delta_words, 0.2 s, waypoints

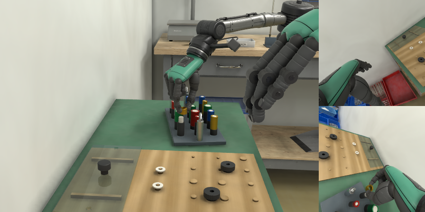R 65 308 935, 0 100 0, -79 0 -62, 6, tips 15 31 124, 16 61 125, 7 45 63, -10 43 56, -22 42 51. L 168 133 406, 0 100 -1, 100 0 -2, 96, tips 15 12 123, 21 -106 124, 4 -106 125, -13 -107 122, -28 -104 102. Base. Camera 1227, 0 31 95, 100 -1 0

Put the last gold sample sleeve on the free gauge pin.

R left 4 down 7 away 14 cw 1 close 6t501513496i502487496m500500500r500499500l501499501 L right 0 B500500500
